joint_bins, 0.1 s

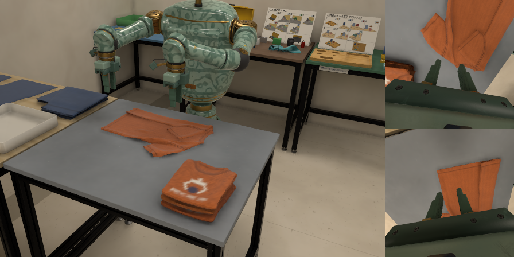R joints 84 21 -56 72 123 -142 8, 595 -163 180, 0 2 -100, -100 -1 0, 31. L joints 88 17 -59 64 122 -141 5, 611 151 188, -1 0 -100, -100 -1 1, 39. Torso joints 282. Base. Camera 1673 699 686, -81 -36 -45, -42 91 3

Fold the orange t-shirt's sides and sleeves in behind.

129 127 128 126 127 128 127 73 128 127 128 126 127 128 127 84 128 128 128 128
